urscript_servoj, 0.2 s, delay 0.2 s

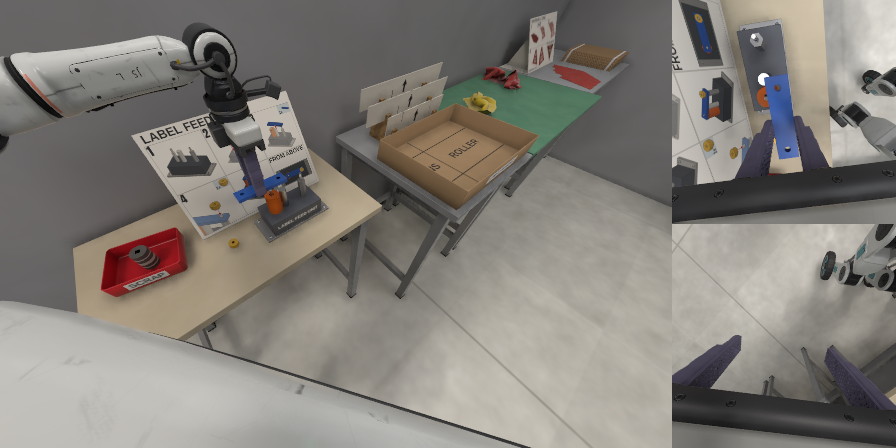R joints 148 -6 116 99 32 74 110, 334 -496 342, 0 0 -100, 0 100 0, 128. L joints 99 53 -95 92 -84 93 2, 491 301 187, -2 0 -100, -61 -79 1, 31. Torso joints 382. Camera 144 19 545, 61 15 -78, 24 -97 0
servoj([2.5860, -0.1123, 2.0176, 1.7220, 0.5664, 1.2975, 1.9268]) # right
rq_move(0) # right
servoj([1.7211, 0.9219, -1.6553, 1.6115, -1.4655, 1.6171, 0.0359]) # left
rq_move(193) # left
set_torso([0.382])

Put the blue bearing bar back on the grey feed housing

servoj([2.5867, -0.1122, 2.0175, 1.7224, 0.5661, 1.2985, 1.9265]) # right
servoj([1.6789, 0.6968, -1.6456, 1.2797, -1.4866, 1.5940, -0.0719]) # left
rq_move(254) # left
